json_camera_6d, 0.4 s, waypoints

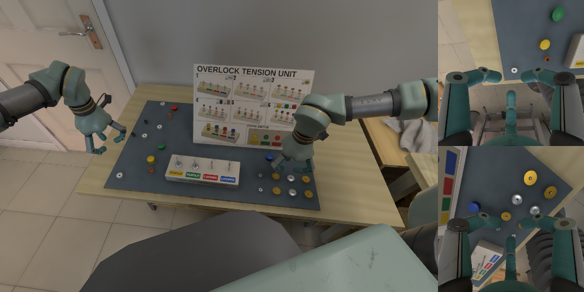R 226 67 673, -1 62 79, -11 78 -61, 36, tips 0 -26 133, 22 13 132, -23 13 133. L -362 -7 671, 0 62 79, 95 -25 19, 36, tips 0 26 133, 23 -13 133, -22 -13 133. Base. Head -18 51. Camera 662, 0 -62 -79
{"right": {"position": [0.226, 0.067, 0.673], "rotation": [0.994, 0.088, -0.058, -0.106, 0.783, -0.613], "gripper": 0.036, "thumb": [0.000, -0.026, 0.133], "index": [0.022, 0.013, 0.132], "middle": [-0.023, 0.013, 0.133]}, "left": {"position": [-0.362, -0.007, 0.671], "rotation": [-0.316, -0.747, 0.585, 0.949, -0.249, 0.195], "gripper": 0.036, "thumb": [0.000, 0.026, 0.133], "index": [0.023, -0.013, 0.133], "middle": [-0.022, -0.013, 0.133]}, "base": [0.000, 0.000, 0.000], "head": [-0.321, 0.898]}

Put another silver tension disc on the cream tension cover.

{"right": {"position": [0.258, 0.091, 0.698], "rotation": [0.994, 0.083, -0.067, -0.106, 0.781, -0.616], "gripper": 0.037, "thumb": [0.000, -0.026, 0.133], "index": [0.022, 0.013, 0.132], "middle": [-0.022, 0.013, 0.133]}, "left": {"position": [-0.362, -0.008, 0.671], "rotation": [-0.316, -0.747, 0.585, 0.949, -0.249, 0.195], "gripper": 0.036, "thumb": [0.000, 0.027, 0.133], "index": [0.023, -0.013, 0.133], "middle": [-0.023, -0.013, 0.133]}, "base": [0.000, 0.000, 0.000], "head": [-0.321, 0.898]}
